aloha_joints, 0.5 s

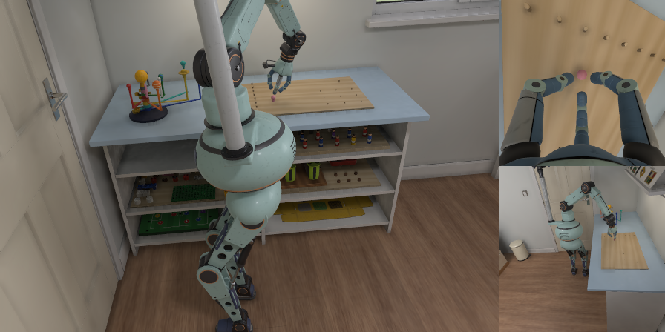R joints 113 55 89 37 46 -47, -165 -545 850, 31 -11 -94, -8 -99 9, 31, tips 0 -23 147, 21 12 147, -20 12 147. Torso joints 292. Base. Camera -240 1150 1536, 11 -83 -54, -99 -10 -5
[1.966, 0.965, 1.561, 0.650, 0.797, -0.822, 0.22, 0.000, -0.023, 0.147, 0.021, 0.012, 0.147, -0.020, 0.012, 0.147, 0.292, 0.000, 0.000, 0.000]

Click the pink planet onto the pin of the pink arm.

[1.800, 0.897, 1.557, 0.181, 0.722, -0.079, 0.22, 0.000, -0.023, 0.147, 0.021, 0.012, 0.147, -0.021, 0.012, 0.147, 0.291, 0.000, 0.000, 0.000]
